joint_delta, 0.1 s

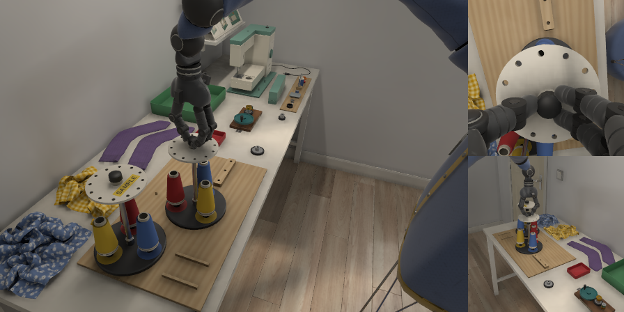R joints 124 4 -120 96 -60 31 -2, 739 128 1021, 0 0 -100, -100 -4 0, 17, tips 0 -20 176, 15 19 178, -15 20 178. Torso joints 626. Base. Camera 222 684 1503, 45 -67 -58, -81 -58 4

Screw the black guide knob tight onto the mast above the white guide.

R473513540494450480751485t500514495i500492497m500490496 T501 B500500500
